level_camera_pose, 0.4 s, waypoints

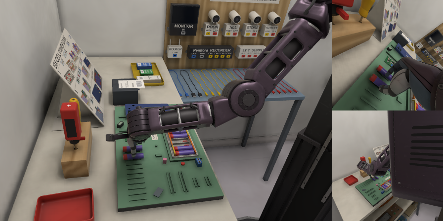R -69 548 592, 0 100 0, -19 0 98, 15, tips 13 20 105, 13 58 105, 5 36 62, -8 34 55, -18 33 49. Base. Camera 603, 4 55 83, 100 -7 0
R483637398500600500481500598015t500500500i500500500m500500500r500500500l500500500 B500500500

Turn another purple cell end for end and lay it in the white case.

R483642398500600500481500598013t500503500i500498500m500499500 B500499500
